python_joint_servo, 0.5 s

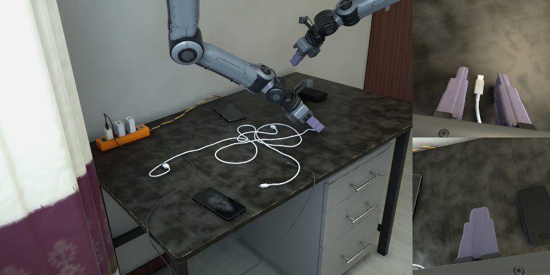R joints 14 65 -58 118 -9 -38 -111, 429 -247 936, 61 21 -77, 33 -94 0, 0. L joints 30 3 -100 67 -19 -10 -154, 199 -213 771, -11 -70 -71, -99 16 0, 35. Torso joints 572. Base. Camera -894 501 1380, 86 -24 -45, -30 -95 -7
right.servo_j([0.237, 1.133, -1.020, 2.058, -0.154, -0.666, -1.945])
right.gripper.move(0.000)
left.servo_j([0.518, 0.049, -1.750, 1.174, -0.323, -0.178, -2.687])
left.gripper.move(0.035)
torso.move(0.572)
base.move(0.000, 0.000, 0.000)

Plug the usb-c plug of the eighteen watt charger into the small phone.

left.servo_j([0.515, 0.043, -1.752, 1.158, -0.320, -0.169, -2.691])
left.gripper.move(0.000)
